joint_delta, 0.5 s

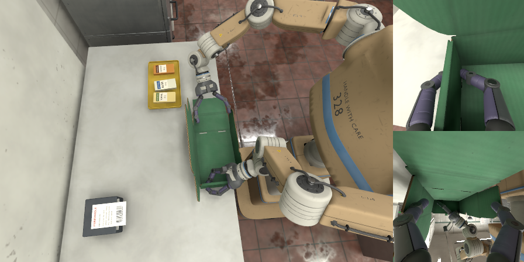R joints 84 31 -123 57 -22 64 -48, 448 -177 47, -20 80 -57, -97 -24 0, 124, tips 0 -67 143, 0 73 142. L joints 89 -13 -129 86 -77 -45 -69, 494 105 24, 76 17 -63, 9 -98 -16, 2, tips 0 9 142, 0 -10 145. Torso joints 551. Base. Camera 554 218 867, -4 -38 -93, -100 8 1

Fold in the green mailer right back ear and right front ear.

R497487502484501505505469t500512503i500482505 L487501491492518488497498t500479488i500539473 B500500500
